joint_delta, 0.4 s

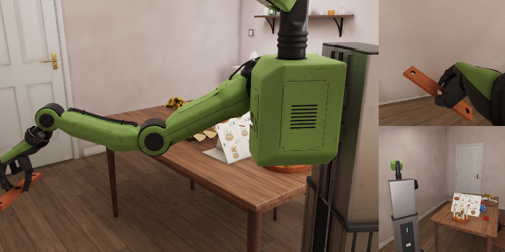R joints 59 -2 51 -72 5, 759 -123 216, 2 8 -100, 100 -4 1, 27, tips 15 26 125, 24 69 125, 6 67 125, -11 43 55. Torso joints 698. Base. Camera 313 821 672, -4 -95 -30, -100 4 -2

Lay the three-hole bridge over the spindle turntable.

R501500498501500485t502514497i499493498m499493498r500500500 B372489602
